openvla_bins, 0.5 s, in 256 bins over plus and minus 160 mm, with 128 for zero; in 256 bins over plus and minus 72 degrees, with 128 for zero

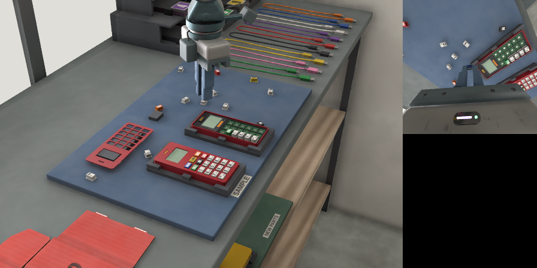R 6 -84 981, -1 82 57, 45 51 -73, 12. Camera 556, 0 -82 -57

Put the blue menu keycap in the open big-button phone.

149 167 86 127 195 174 17
